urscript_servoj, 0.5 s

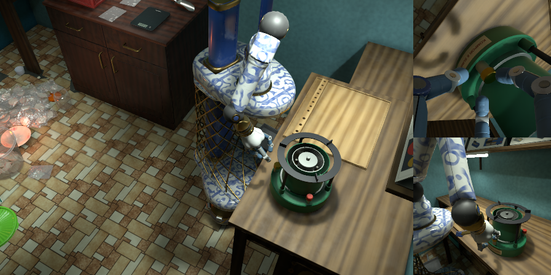R joints 31 33 -30 127 66 55 -151, 360 -212 134, 42 36 -83, 65 52 55, 38, tips 0 -27 147, 23 14 146, -23 13 146. Torso joints 587. Base. Camera 945 -970 1340, -51 40 -76, 62 78 0
servoj([0.5421, 0.5677, -0.5233, 2.2188, 1.1541, 0.9632, -2.6415])
rq_move(187)
set_thumb([0.000, -0.027, 0.147])
set_index([0.023, 0.014, 0.146])
set_middle([-0.023, 0.013, 0.146])
set_torso([0.587])
set_base([0.000, 0.000, 0.0000])

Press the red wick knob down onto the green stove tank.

servoj([0.5577, 0.6360, -0.4800, 2.1916, 1.2274, 0.9539, -2.7414])
rq_move(186)
set_index([0.024, 0.014, 0.146])
set_middle([-0.024, 0.014, 0.146])
